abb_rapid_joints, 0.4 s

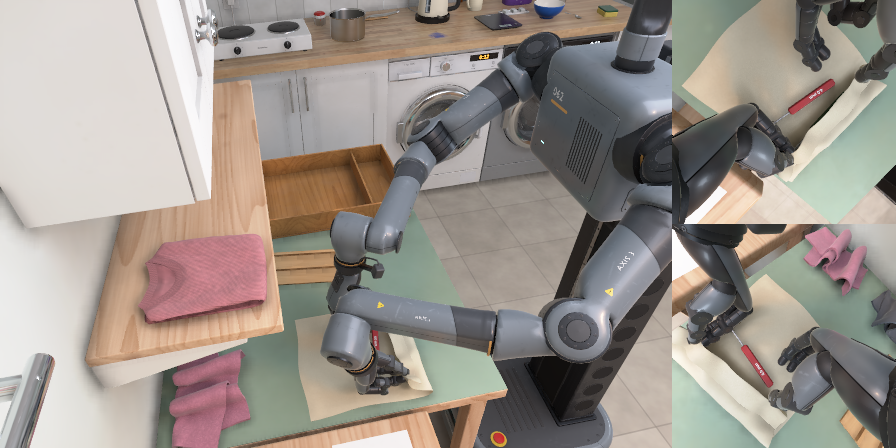R joints 54 11 -58 70 51 -82 51, 550 78 886, -53 -1 -85, 83 20 -52, 39, tips 17 19 123, 26 75 125, 6 74 125, -13 41 67. L joints 39 31 -37 68 64 -103 22, 508 210 861, -85 -2 -53, -52 19 83, 0, tips 17 -38 123, 24 -51 125, 6 -49 125, -14 -42 56. Torso joints 736. Base. Camera 681 720 1699, -9 -76 -64, -99 16 -5
T_ROB_R: MoveAbsJ [54.0,11.1,-58.3,70.3,50.6,-81.8,50.8], vmax, fine, tool0;
T_ROB_R: g_MoveTo 39.1;
T_ROB_R: Set_thumb [16.7,18.9,123.1];
T_ROB_R: Set_index [26.1,74.7,124.7];
T_ROB_R: Set_middle [5.6,74.5,124.8];
T_ROB_R: Set_ring [-13.1,40.6,66.6];
T_ROB_L: MoveAbsJ [39.1,31.2,-36.8,68.4,64.2,-102.6,21.8], vmax, fine, tool0;
T_ROB_L: g_MoveTo 0.0;
T_ROB_L: Set_thumb [16.6,-38.4,123.3];
T_ROB_L: Set_index [23.8,-50.8,125.0];
T_ROB_L: Set_middle [5.6,-49.0,124.7];
T_ROB_L: Set_ring [-13.5,-42.5,56.2];
Set_torso [736.3];
Set_base [0.0,0.0,0.0];

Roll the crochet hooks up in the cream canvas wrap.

T_ROB_R: MoveAbsJ [54.5,12.0,-59.9,71.7,50.3,-80.9,52.4], vmax, fine, tool0;
T_ROB_R: g_MoveTo 39.8;
T_ROB_R: Set_thumb [16.7,18.4,123.2];
T_ROB_R: Set_index [25.8,74.2,124.7];
T_ROB_R: Set_middle [5.6,74.4,124.7];
T_ROB_R: Set_ring [-13.2,40.7,66.7];
T_ROB_L: MoveAbsJ [39.0,31.3,-36.7,68.5,64.2,-102.7,21.9], vmax, fine, tool0;
T_ROB_L: g_MoveTo 0.5;
T_ROB_L: Set_thumb [20.3,-64.2,111.8];
T_ROB_L: Set_index [22.8,-34.5,118.0];
T_ROB_L: Set_middle [5.6,-37.0,117.5];
T_ROB_L: Set_ring [-13.4,-42.1,56.9];
